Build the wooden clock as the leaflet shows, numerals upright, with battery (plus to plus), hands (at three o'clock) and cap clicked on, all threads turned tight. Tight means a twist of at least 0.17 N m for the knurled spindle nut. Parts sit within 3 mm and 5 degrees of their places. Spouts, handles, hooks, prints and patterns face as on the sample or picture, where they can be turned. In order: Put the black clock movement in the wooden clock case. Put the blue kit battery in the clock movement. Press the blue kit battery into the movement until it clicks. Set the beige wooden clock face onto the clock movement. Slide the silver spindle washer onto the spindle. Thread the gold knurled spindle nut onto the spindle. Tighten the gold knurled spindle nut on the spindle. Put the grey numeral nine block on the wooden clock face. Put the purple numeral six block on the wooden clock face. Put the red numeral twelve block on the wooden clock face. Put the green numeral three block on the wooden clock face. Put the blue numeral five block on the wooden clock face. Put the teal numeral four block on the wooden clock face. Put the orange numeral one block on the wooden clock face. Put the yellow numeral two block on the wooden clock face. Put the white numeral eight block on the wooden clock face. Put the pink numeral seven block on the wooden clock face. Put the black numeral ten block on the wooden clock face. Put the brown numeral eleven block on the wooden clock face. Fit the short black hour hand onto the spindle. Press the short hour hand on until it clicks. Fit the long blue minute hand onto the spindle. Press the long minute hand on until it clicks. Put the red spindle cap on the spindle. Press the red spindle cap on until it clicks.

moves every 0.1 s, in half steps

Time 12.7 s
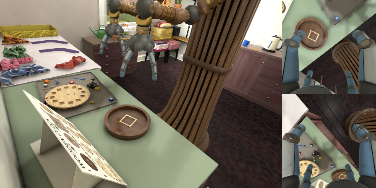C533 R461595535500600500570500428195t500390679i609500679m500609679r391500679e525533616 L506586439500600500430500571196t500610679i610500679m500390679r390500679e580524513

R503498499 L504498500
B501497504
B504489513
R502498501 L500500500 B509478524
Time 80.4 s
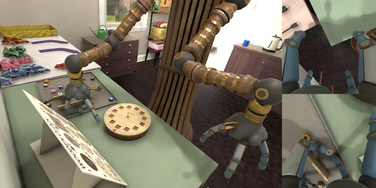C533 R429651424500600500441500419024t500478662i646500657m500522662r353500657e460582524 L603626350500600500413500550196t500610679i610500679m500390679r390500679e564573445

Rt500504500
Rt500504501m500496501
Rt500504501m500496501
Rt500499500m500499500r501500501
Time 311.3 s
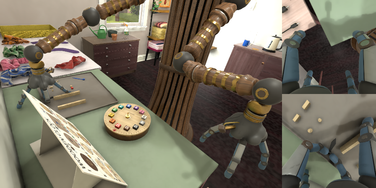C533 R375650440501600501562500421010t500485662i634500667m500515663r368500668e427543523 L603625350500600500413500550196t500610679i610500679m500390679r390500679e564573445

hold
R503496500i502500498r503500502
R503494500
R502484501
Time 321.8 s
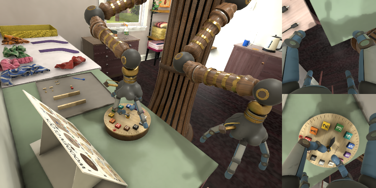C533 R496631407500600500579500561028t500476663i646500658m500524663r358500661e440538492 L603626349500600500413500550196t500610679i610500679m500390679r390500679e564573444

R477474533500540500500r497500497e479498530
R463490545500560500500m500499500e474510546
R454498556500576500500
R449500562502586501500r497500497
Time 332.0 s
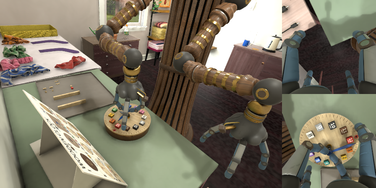C533 R497631406500600501401500512009t500486663i615500677m500515663r384500677e452562499 L603626350500600500413500550196t500610679i610500679m500390679r390500679e564573445

hold
hold
hold
R499500504
hold
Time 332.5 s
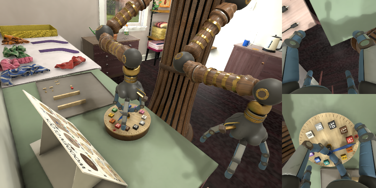C533 R497631406500600500401500512009t500486663i615500677m500515663r384500677e452562500 L603626349500600500413500550196t500610679i610500679m500390679r390500679e564573445

hold
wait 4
R500502503
R500506500
R500508500
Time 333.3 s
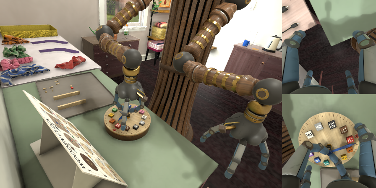C533 R497632406500600500401500512009t500486663i615500677m500515663r384500677e452563500 L603626349500600500413500550196t500610679i610500679m500390679r390500679e564573445

R502510501
R500510503
R500508503
hold
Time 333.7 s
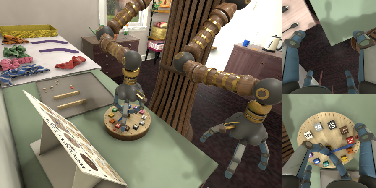C533 R497633406500600500401500512009t500486662i615500677m500515662r384500677e452563500 L603625350500600500413500550196t500610679i610500679m500390679r390500679e564573445

hold
R502504501
R500502500
hold
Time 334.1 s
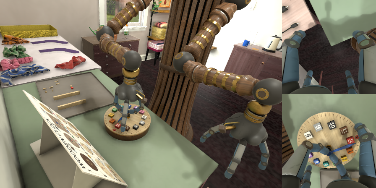C533 R497633406500600500401500512009t500486662i615500677m500515662r384500677e453563500 L603626349500600500413500550196t500610679i610500679m500390679r390500679e564573445

R503502500
R506502502
hold
R505502506
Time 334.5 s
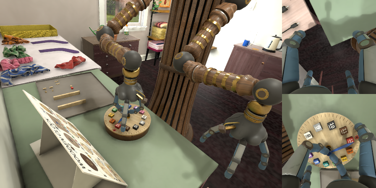C533 R497633406500600500401500512009t500486662i615500677m501515662r384500677e453563500 L603626349500600500413500550196t500610679i610500679m500390679r390500679e564573445

R504502508
R502502507
R499502504
R496498502
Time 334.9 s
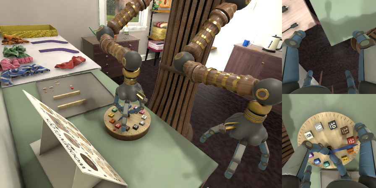C533 R497634406500600500401500512009t500486662i615500677m501515662r384500677e453564500 L603626349500600500413500550196t500610679i610500679m500390679r390500679e564573445

R497498500
R498498499
R498498499
R500500500
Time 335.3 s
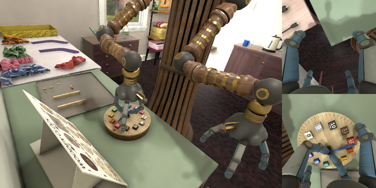C533 R497634406500600500401500512009t500485662i615500677m500515662r384500677e453563500 L603626349500600500413500550196t500610679i610500679m500390679r390500679e564573445

R500502503
R500502503
hold
hold
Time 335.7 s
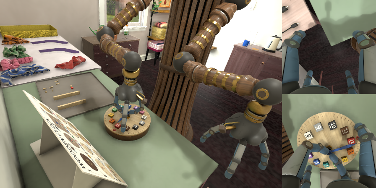C533 R497634406500600500401500512009t500486662i615500677m501515662r384500677e453564500 L603626349500600500413500550196t500610679i610500679m500390679r390500679e564573445

R500502503
R500506503
R500508503
R500506503
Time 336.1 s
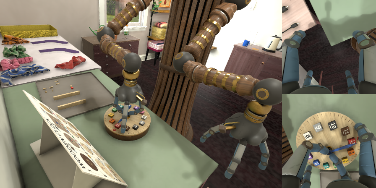C533 R497636406500600500401500512009t500486662i615500677m501515662r384500677e453564501 L603626349500600500413500550196t500610679i610500679m500390679r390500679e564573445

hold
hold
Rt500504497m499494496
Rt500501500m500499500
Rt500499500m500501500
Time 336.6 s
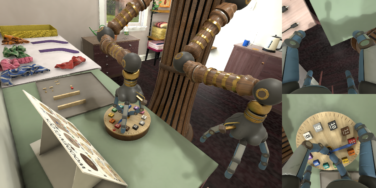C533 R497636406500600500401500512010t500485663i615500677m501515662r384500677e453564501 L603626349500600500413500550196t500610679i610500679m500390679r390500679e564573445

Rt500498500m500502500
Rt500497500m500502500
Rt500497500m500503500
Rt500496500m500504500
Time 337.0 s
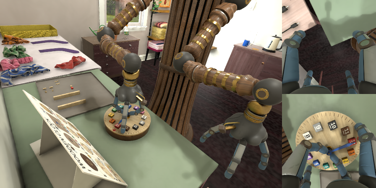C533 R497636406500600500401500512016t500482663i615500677m501518663r384500677e453564501 L603626349500600500413500550196t500610679i610500679m500390679r390500679e564573445

Ri502500499r498500499
R502498501i515500492r485500492
Ri520500489m499501500r478500487
Ri520500488r478500486
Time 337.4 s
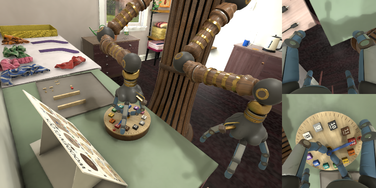C533 R497636406500600500401500512021t500479663i631500669m500520662r368500668e453565501 L603626349500600500413500550196t500610679i610500679m500390679r390500679e564573445

R502496501i516500489r486500489
R502490501i511500491r491500492e495490494
R500482503i507500494r494500495
R499484502
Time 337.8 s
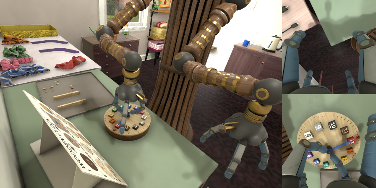C533 R497634406500600500401500512021t500479663i644500659m500520662r355500658e452563500 L603626349500600500413500550196t500610679i610500679m500390679r390500679e564573445

Ri502500498
R502498501
Ri501500499
hold
Rt500505500m500496500
hold
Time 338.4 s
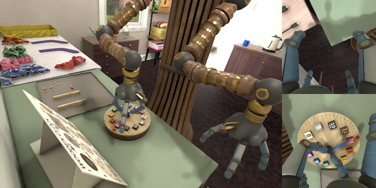C533 R497633406500600500401500512017t500482663i646500658m500519663r354500658e452563500 L603626349500600500413500550196t500610679i610500679m500390679r390500679e564573445

Rt500505500m500496500
Rt500501500m500499500
Rt500502498i497500503m500496497r502500501
Rt500501500i500500501m500499500r500500499
Rt500502499i498500502m500497498r501500500
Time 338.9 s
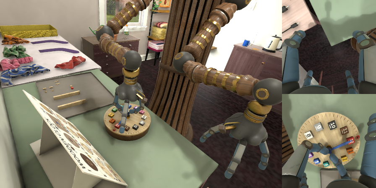C533 R497633406500600500401500512009t500485662i645500659m500515661r356500659e452563500 L603626349500600500413500550196t500610679i610500679m500390679r390500679e564573445

Rt500503498i496500503m500496497r506500505
Rt500500501i501500499m500500501r498500499
Rt500500501i503500497m500500501r498500499
R500500503t500501500i503500498m500498500r502500502
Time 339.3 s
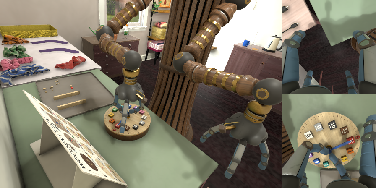C533 R497633406500600500401500512007t500487662i642500662m500513661r355500659e452563500 L603626349500600500413500550196t500610679i610500679m500390679r390500679e564573445

R500504503t500499501i505500496m500501502r499500499
R502508501
R502508501i503500497m500502502
R502506501
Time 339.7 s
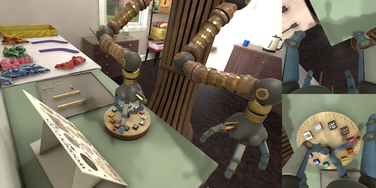C533 R497634406500600500401500512007t500487662i644500659m500513662r355500658e453563500 L603625350500600500413500550196t500610679i610500679m500390679r390500679e564573445

R500506503500504500500i502500498
R500506503500506500500i504500497
R502504501500504500500
Rt500498502i502500498m500502502
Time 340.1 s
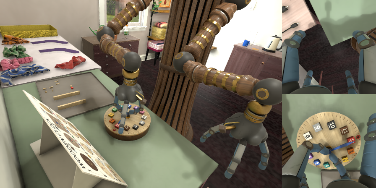C533 R497635406500600500401500515007t500487662i645500658m500513662r354500658e453564500 L603626350500600500413500550196t500610679i610500679m500390679r390500679e564573445

hold
R502504504t500498503m500502503
R502508504
R500512503
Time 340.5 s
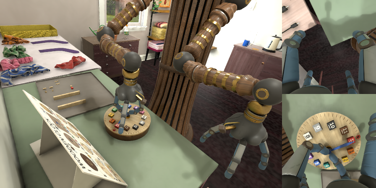C533 R497635406500600500401500515007t500487662i646500657m500513662r354500658e453564501 L603626349500600500413500550196t500610679i610500679m500390679r390500679e564573445

R500518503t500497503m500503503
R500522503t500497504
R502526501m500503504
R500530503t500497503m500502503
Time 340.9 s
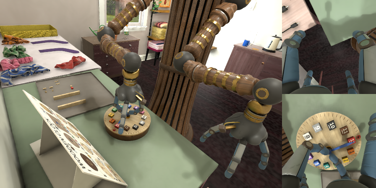C533 R497635406500600500401500515007t500487660i646500657m500514661r354500658e453564501 L603625350500600500413500550196t500610679i610500679m500390679r390500679e564573444

R500532503t500498502i498500502m500501502r502500502
Ri497500503r503500502
Ri496500503
Ri499500501r502500501
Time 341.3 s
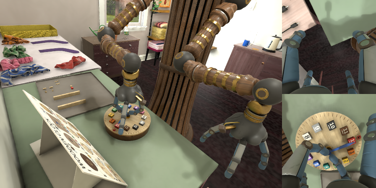C533 R497636406500600500401500515007t500487658i643500660m500514658r357500660e454565501 L603626350500600500413500550196t500610679i610500679m500390679r390500679e564573444

hold
R502522504t500498504i501500499r500500501
R502516504t500495505i500500499m500504505r499500499
R502500504t500492505i502500498m500507505r497500498e498494496
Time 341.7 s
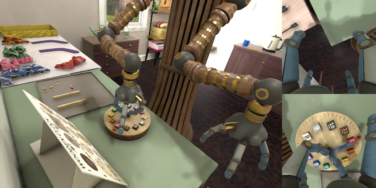C533 R497636406500600500401500515008t500486658i643500660m500514658r357500660e454565501 L603626349500600500413500550196t500610679i610500679m500390679r390500679e564573444

R502478504t500491505m500508505e492486494
R491462511500498500500t500491505m500508504e486486502
R476460522500496500500t500496502m500504501e478488516
R452474539500494500500t500499500e469492537
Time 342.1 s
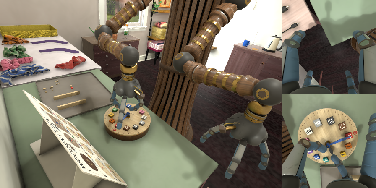C533 R493629409500600500401500513026t500477664i646500657m500522663r354500658e450563503 L603626349500600500413500550196t500610679i610500679m500390679r390500679e564573444

R425490558500492500500e458494564
R405498570500490500500e453494583
R394500577500488500500e453492590
R390498579503488500500e456488592
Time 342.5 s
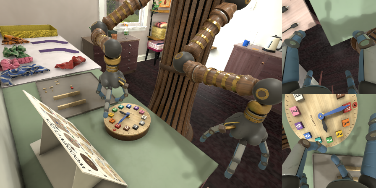C533 R471629425500600499400500505026t500477663i646500657m500523663r354500658e439562522 L603625350500600500413500550196t500610679i610500679m500390679r390500679e564573444

R392498580503488500500e461484589
R394500580502488501500m500499500e467480588
R393500579502488501500e471478586
R393498579502488501500e474476582
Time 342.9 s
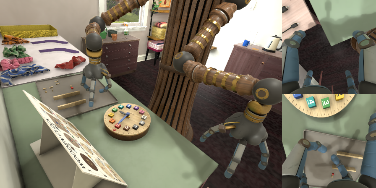C533 R447629443500600499400500495025t500477663i646500657m500522663r354500658e432558544 L603625350500600500413500550196t500610679i610500679m500390679r390500679e564573444

R393500579503488500500e478474580
R393504579500488500500e485474575
R394512580502488501500e489476570
R393524579502488501500e493482561
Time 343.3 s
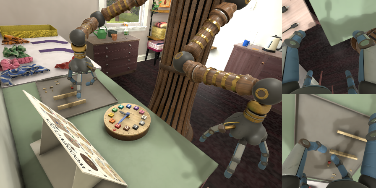C533 R422631461500600500401500485025t500477663i646500657m500522663r354500658e428552563 L603625350500600500413500550196t500610679i610500679m500390679r390500679e564573444

R394536577500490500500e499486553
R403542572500490500500e502490542
R419540561502490501500e503496528
R443530544500494503500e502500514
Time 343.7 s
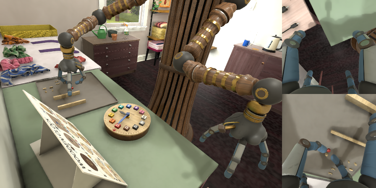C533 R401640475501600500403501477025t500477663i646500657m500522663r354500658e429550574 L603625350500600500413500550196t500610679i610500679m500390679r390500679e564573444

R472516523500498503500
R491504511
hold
R503498500
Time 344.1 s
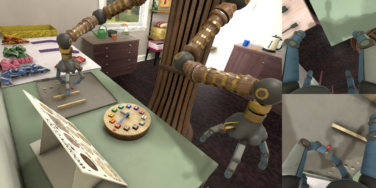C533 R399642478500600500403500477025t500477663i646500657m500522663r354500658e429550575 L603625350500600500413500550196t500610679i610500679m500390679r390500679e564573444

hold
hold
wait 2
R504496498
hold
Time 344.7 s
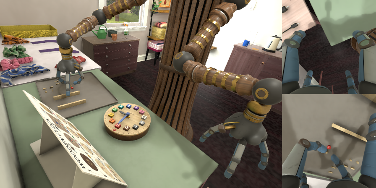C533 R399642477500600500403500477025t500477663i646500657m500522663r354500658e429550575 L603625350500600500413500550196t500610679i610500679m500390679r390500679e564573444

hold
hold
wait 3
R503502502500492500500
R503510502500486500500
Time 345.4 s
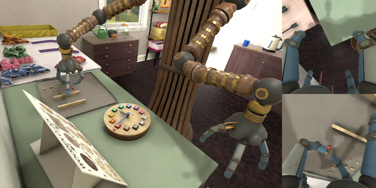C533 R399642477500600500403500474025t500477663i646500657m500522663r354500658e429550575 L603625350500600500413500550196t500610679i610500679m500390679r390500679e564573444

R502518501500488500500
R503522500500490500500
R503524500
R502524501
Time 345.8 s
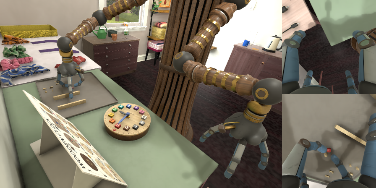C533 R399647477500600500406500467025t500477663i646500657m500522663r354500658e429552574 L603625350500600500413500550196t500610679i610500679m500390679r390500679e564573444

R503518502
R503510502
hold
hold
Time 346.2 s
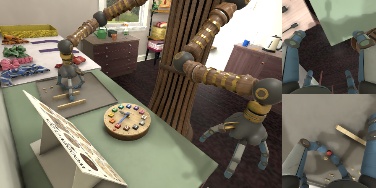C533 R399650477500600500406500467025t500477663i646500657m500522663r354500658e430553573 L603625350500600500413500550196t500610679i610500679m500390679r390500679e564573444

hold
Rt500505500m500495500
hold
Rt500505500m500495500
Rt500505500m500494500
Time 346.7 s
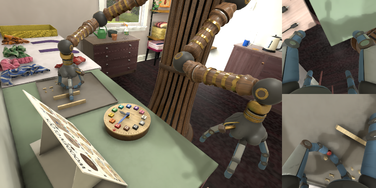C533 R399650477500600500406500467014t500483663i646500657m500517663r354500658e430553573 L603625350500600500413500550196t500610679i610500679m500390679r390500679e564573444

Rt500505500m500494500
Rt500500499m500499499
Rt500502497i498500502m500495496r501500501
Rt500506495i493500506m500491492r505500504
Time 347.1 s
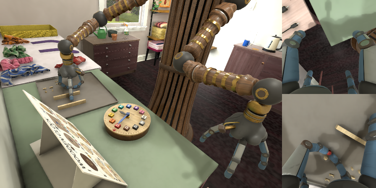C533 R399650477500600500406500467011t500484662i645500658m500515663r355500658e430553573 L603625350500600500413500550196t500610679i610500679m500390679r390500679e564573444

Rt500508494m500488491r509500507
Ri492500506m500490492r508500507
Rt500507495i492500506m500490493r508500506
Ri492500506r508500506
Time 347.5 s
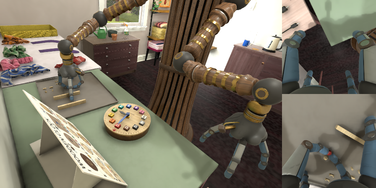C533 R399650477500600500406500467009t500485662i637500665m500514662r363500665e430553573 L603625350500600500413500550196t500610679i610500679m500390679r390500679e564573444

Ri492500506r508500506
Ri492500505r508500505
Ri492500505r508500505
hold
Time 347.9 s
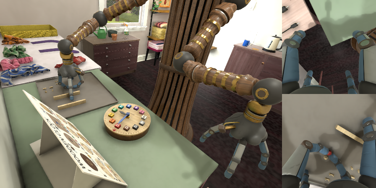C533 R399650477500600500406500467009t500485662i634500667m500514662r366500667e430553573 L603625350500600500413500550196t500610679i610500679m500390679r390500679e564573444

R502498501i492500505r508500505
R503492500e494492495
R506482499i492500505r508500505
R517470491i492500505r508500505
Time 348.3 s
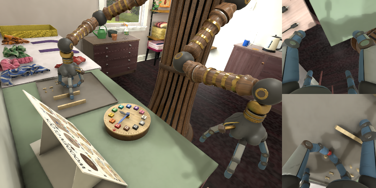C533 R400647477500600500406500467009t500485662i627500672m500514662r374500672e429551574 L603625350500600500413500550196t500610679i610500679m500390679r390500679e564573444

R536458477500502500500i491500505r507500504
R560454458500504500500
R584454441500504500500e492498458
R601454429500504500500i497500501r503500501e492500445
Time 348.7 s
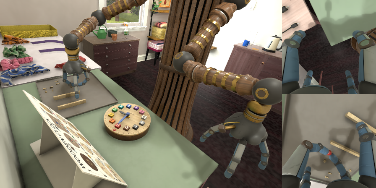C533 R414638466500600500405500470009t500485662i619500676m500514662r379500675e428551570 L603625350500600500413500550196t500610679i610500679m500390679r390500679e564573444

R607454424500504500500e496506434
R610456424500504500500i497500501r503500501e498510425
R609458425500506500500r503500501e501508417
R607462424e506510411
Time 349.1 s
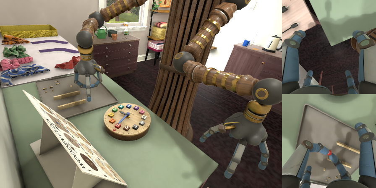C533 R438628449499600500403499474009t500485662i616500677m500514662r383500676e428552555 L603625350500600500413500550196t500610679i610500679m500390679r390500679e564573444

R609472422500504500500e513512406
R610484424498506499500e519516401
R610494424498506499500e525516400
R609500425500504500500e533516399
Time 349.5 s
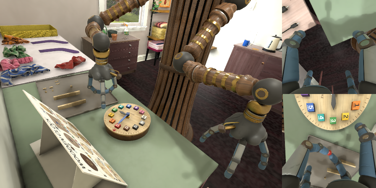C533 R462626431499600500402500478009t500485662i616500677m500514662r384500677e431555533 L603625350500600500413500550196t500610679i610500679m500390679r390500679e564573445

R609504425500504500500e542514398
R609510425498504499500e547514400
R607516424498504499500e552514401
R597518431497504500500e554512411
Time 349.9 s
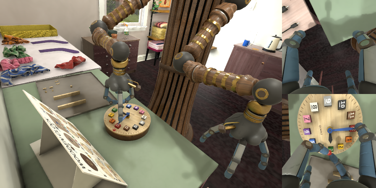C533 R486628414500600501402500481009t500485662i616500677m500514662r384500677e442558511 L603626350500600500413500550196t500610679i610500679m500390679r390500679e564573445

R581518444497504500500e549508427
R558512461e537504450
R532506479e521502473
R512502491
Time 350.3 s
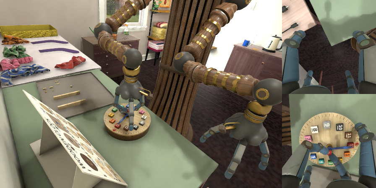C533 R497631406500600501401500483009t500485662i616500677m500514662r384500677e450559499 L603626349500600500413500550196t500610679i610500679m500390679r390500679e564573445

hold
hold
hold
hold
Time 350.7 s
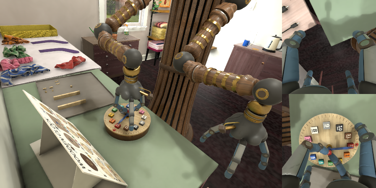C533 R497631406500600500402500483009t500485662i616500677m500514662r384500677e450559499 L603626350500600500413500550196t500610679i610500679m500390679r390500679e564573445

R500498503500502500500
hold
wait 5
R500500503
hold
